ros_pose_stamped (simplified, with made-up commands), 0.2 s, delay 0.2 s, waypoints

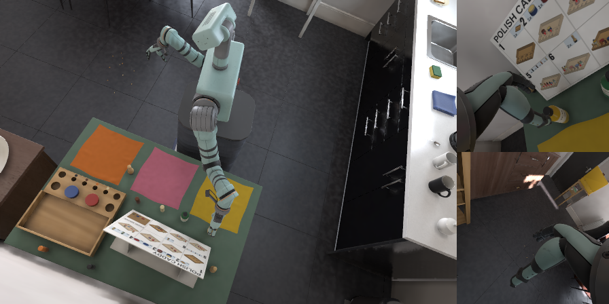R 378 -252 921, -16 0 -99, 99 0 -16, 81, tips 13 -10 103, 18 89 104, 3 90 105. L -120 603 958, 1 0 -100, -3 -100 0, 62, tips 13 -2 105, 18 -77 105, 3 -77 105. Base. Camera 4 854 2214, -9 -44 -89, -97 -17 19
right_pose: {position: {x: 0.3778, y: -0.2524, z: 0.9214}, orientation: {x: -0.705, y: -0.705, z: 0.056, w: 0.055}}
right_gripper: {position: 0.0806}
right_thumb: {thumb_x: 0.0126, thumb_y: -0.0103, thumb_z: 0.1033}
right_index: {index_x: 0.0178, index_y: 0.0890, index_z: 0.1043}
right_middle: {middle_x: 0.0034, middle_y: 0.0896, middle_z: 0.1053}
left_pose: {position: {x: -0.1203, y: 0.6032, z: 0.9585}, orientation: {x: 1.000, y: -0.015, z: 0.005, w: 0.001}}
left_gripper: {position: 0.0621}
left_thumb: {thumb_x: 0.0128, thumb_y: -0.0021, thumb_z: 0.1046}
left_index: {index_x: 0.0180, index_y: -0.0769, index_z: 0.1053}
left_middle: {middle_x: 0.0032, middle_y: -0.0766, middle_z: 0.1051}
base: {forward: 0.0000, left: 0.0000, turn_left: 0.000}

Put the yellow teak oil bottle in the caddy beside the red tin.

right_pose: {position: {x: 0.3777, y: -0.2524, z: 0.9214}, orientation: {x: -0.705, y: -0.705, z: 0.055, w: 0.054}}
left_pose: {position: {x: -0.1343, y: 0.6044, z: 0.9348}, orientation: {x: 1.000, y: -0.017, z: 0.000, w: 0.000}}
left_gripper: {position: 0.0624}
left_thumb: {thumb_x: 0.0129, thumb_y: -0.0018, thumb_z: 0.1046}
left_index: {index_x: 0.0180, index_y: -0.0773, index_z: 0.1058}
left_middle: {middle_x: 0.0032, middle_y: -0.0772, middle_z: 0.1051}
